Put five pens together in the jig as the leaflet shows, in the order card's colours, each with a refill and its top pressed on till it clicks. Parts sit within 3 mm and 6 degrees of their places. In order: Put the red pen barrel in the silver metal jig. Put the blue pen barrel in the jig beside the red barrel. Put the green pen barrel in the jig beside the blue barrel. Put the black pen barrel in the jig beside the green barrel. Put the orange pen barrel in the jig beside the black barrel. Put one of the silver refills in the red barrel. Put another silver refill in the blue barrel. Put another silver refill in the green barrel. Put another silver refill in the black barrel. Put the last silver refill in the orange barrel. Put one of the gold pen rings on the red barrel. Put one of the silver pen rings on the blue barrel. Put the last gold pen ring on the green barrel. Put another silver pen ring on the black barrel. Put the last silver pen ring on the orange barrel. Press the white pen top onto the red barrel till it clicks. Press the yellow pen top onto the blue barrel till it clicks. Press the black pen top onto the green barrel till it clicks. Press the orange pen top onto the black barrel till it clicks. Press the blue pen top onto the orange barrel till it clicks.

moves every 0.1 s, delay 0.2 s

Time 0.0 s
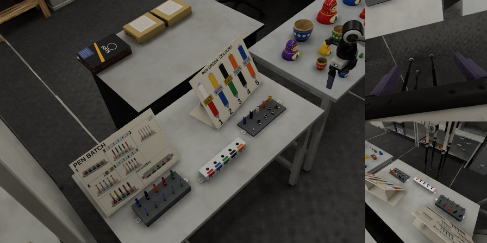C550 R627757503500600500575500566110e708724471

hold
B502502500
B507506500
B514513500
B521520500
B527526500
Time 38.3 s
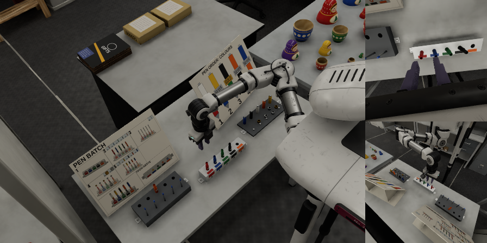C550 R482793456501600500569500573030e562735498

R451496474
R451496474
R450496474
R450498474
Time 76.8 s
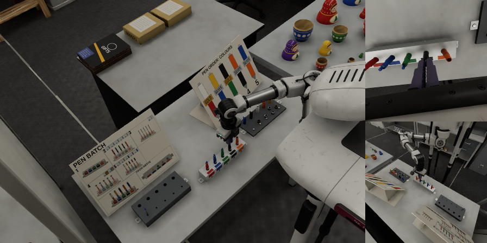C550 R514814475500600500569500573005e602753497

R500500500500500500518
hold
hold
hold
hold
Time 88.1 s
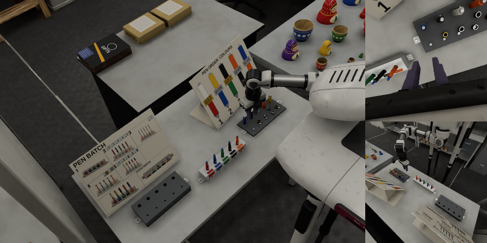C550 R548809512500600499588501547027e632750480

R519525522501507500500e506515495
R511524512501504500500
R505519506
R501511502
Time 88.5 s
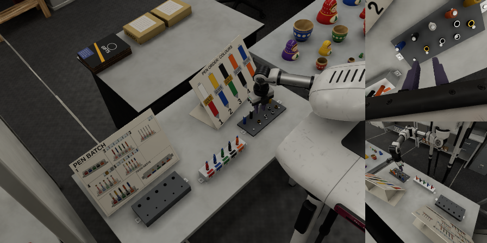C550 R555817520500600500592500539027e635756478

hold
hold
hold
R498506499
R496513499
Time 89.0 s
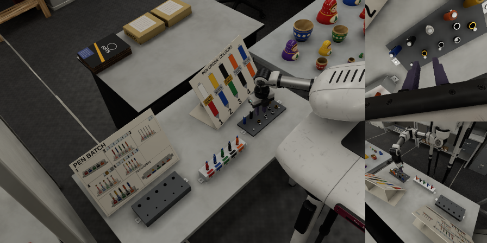C550 R555820521500600500592500539027e635757478

R497521499
R499526500
R500527500
R500524500
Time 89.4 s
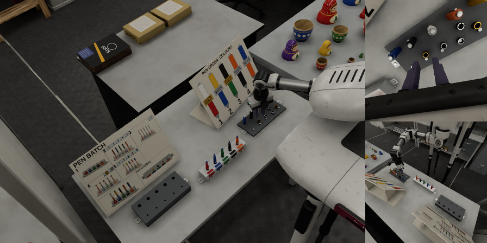C550 R554827520500600500592500539027e634761479

R499519500
R499515499
R500508500
hold
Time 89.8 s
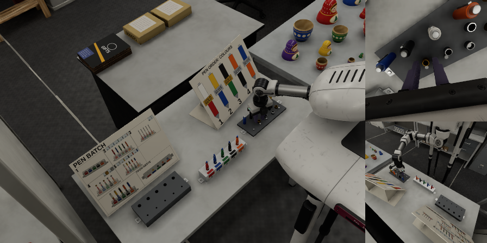C550 R554836520500600500592500539027e633765479

hold
hold
R500500500500500500473
hold
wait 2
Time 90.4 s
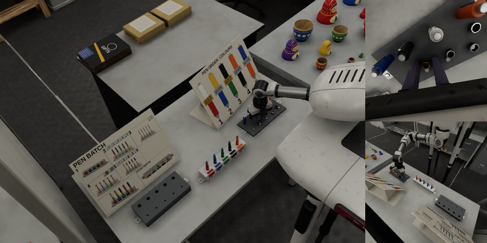C550 R554837520500600500592500539027e633765479

hold
hold
R500499500
R500491499e501499499
R499481499
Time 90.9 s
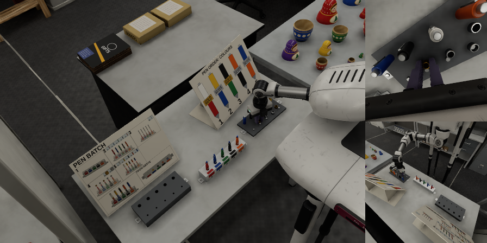C550 R554837520500600500592500539014e633765479

R496469496
R492461491
R483458483
R475461476500499500500
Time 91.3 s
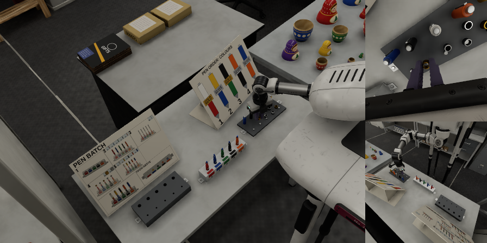C550 R552825518500600500592500539014e634760479

R469469470500498500500
R465477466e481492515
R462483463499498500500
R461487462
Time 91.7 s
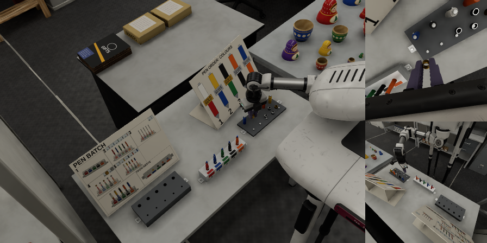C550 R541812506500600501592500540014e628753483

R461490462500498500500
R461490462
R461490461500498500500
R461491461499498501500
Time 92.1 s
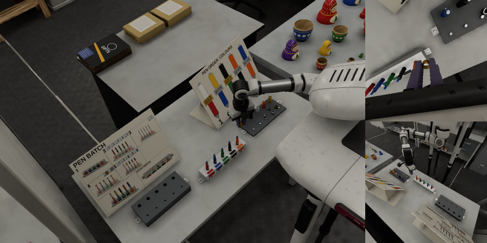C550 R525807490500600501591499542014e615750491

R460491462499498501500
R460490462
R460491461500498500500
R461493461
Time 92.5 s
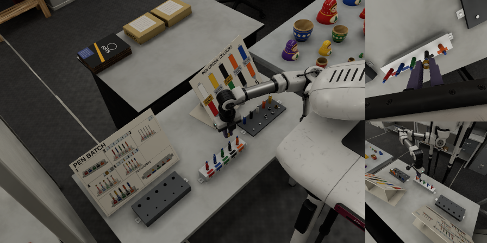C550 R509803474500600500590500545014e596746498

R461497461500498501500
R462502464500498501500
R469510470
R478516479e468511500
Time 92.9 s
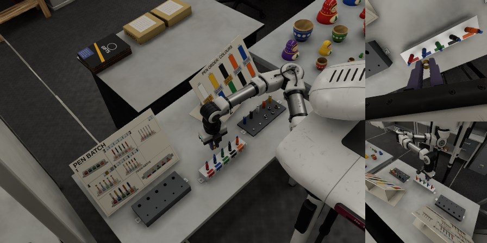C550 R494802457500600500588500547014e573743500

R488517488e483511500
R495514495500499500500e492508500
R499508499
hold
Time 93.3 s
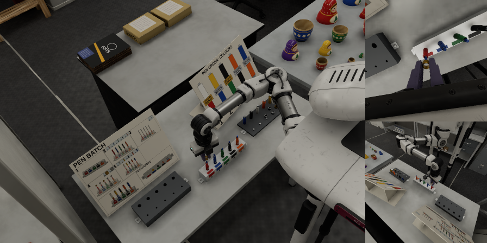C550 R488808451500600500588500548014e563747500

hold
hold
R500504500
R500509500
R500512500
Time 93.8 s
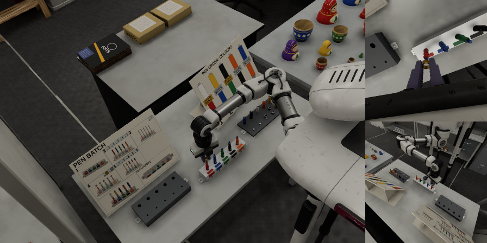C550 R488809451500600500588500548014e563747500

R500511500
R500511500
R500511500
R500512500
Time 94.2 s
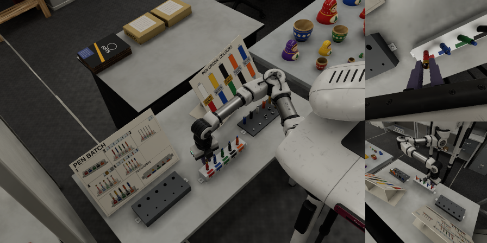C550 R488814451500600500588499548014e563750500

R500512500
R500511500
R500509500
R500506500
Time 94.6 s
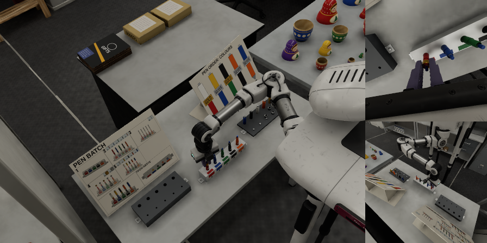C550 R488819451500600500588500548014e563752500

hold
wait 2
R500500500500500500513
hold
hold
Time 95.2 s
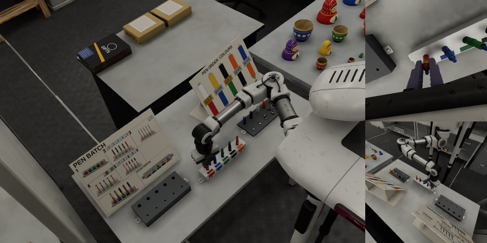C550 R488820451500600500588500548014e563753500

hold
hold
hold
R500495500
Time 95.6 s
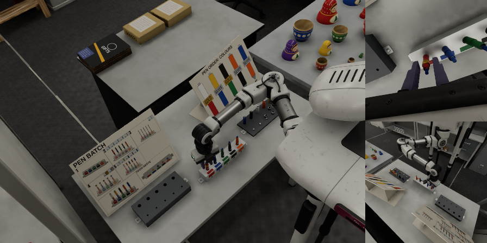C550 R488820451500600500588500548027e563753500

R500486500
R501473501
R504462503
R511460510
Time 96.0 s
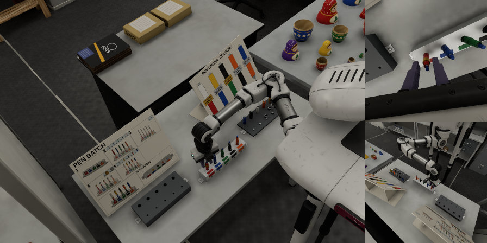C550 R488813451500600500588500548027e563750500

R522466519
R532480528
R538494534
R540504536e557511495
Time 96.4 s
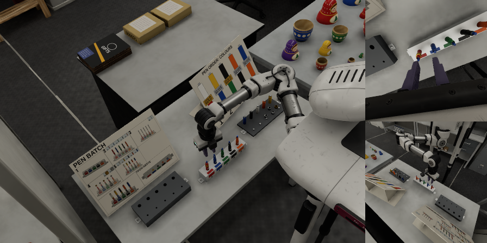C550 R495801458500600501588500548027e576743500

R541508537
R541510537
R542510537
R541510536
